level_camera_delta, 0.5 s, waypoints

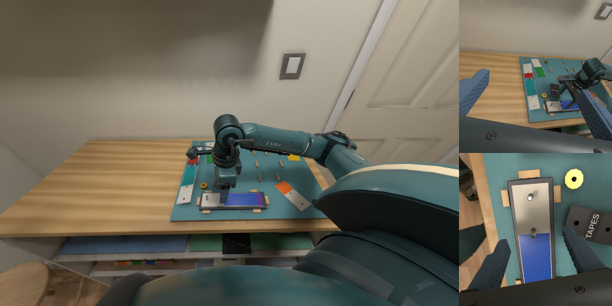R -24 390 293, -10 99 -1, -17 -1 99, 66. L -276 46 117, 25 41 88, 97 -3 -26, 110. Base. Head -31 40. Camera 468, 0 64 77, 100 0 0

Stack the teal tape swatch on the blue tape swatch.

R419497520494398503500 L500500500 B500500500 E501500
